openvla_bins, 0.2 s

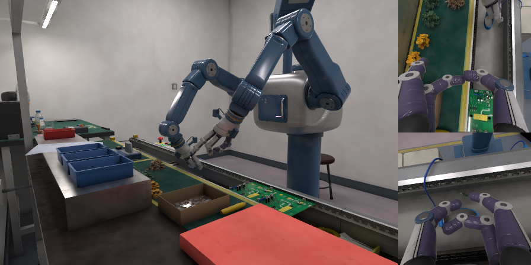R -15 166 1157, 48 77 43, 52 14 -84, 0, tips 0 -14 139, 12 16 146, -12 -22 98. L 46 68 861, -41 76 51, 78 0 63, 29, tips 0 6 126, 12 -74 147, -12 -6 129. Camera 394, -1 -99 -15

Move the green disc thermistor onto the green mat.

133 136 131 130 119 135 0 128 129 127 128 128 128 128 128 128 128 128 128 128 128 128 59 128 128 128 128 128 128 128 128 128
